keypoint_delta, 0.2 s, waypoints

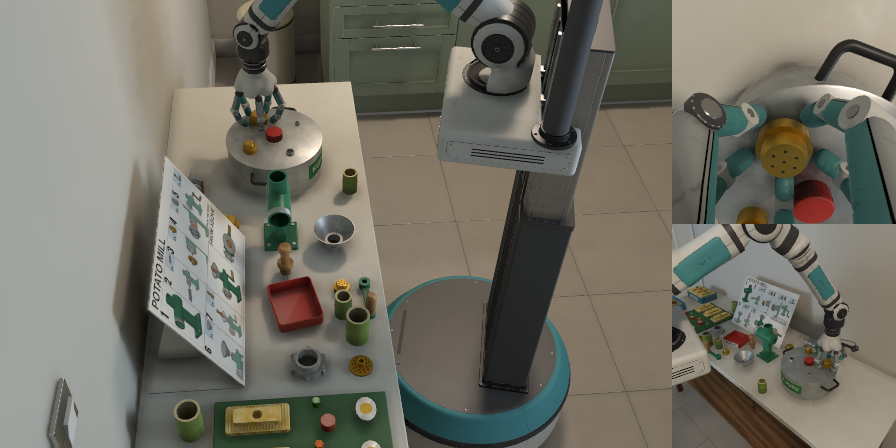R -192 1263 1646, 0 100 0, 74 0 -67, 57, tips 0 -37 147, 34 -11 146, 21 29 146, -21 30 147, -35 -12 147. Base. Camera 1380, 0 71 71, 100 -1 0

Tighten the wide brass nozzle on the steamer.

R501500499505499498490500504t500505500i496502500m498496500r503496500l505502500 B500500500
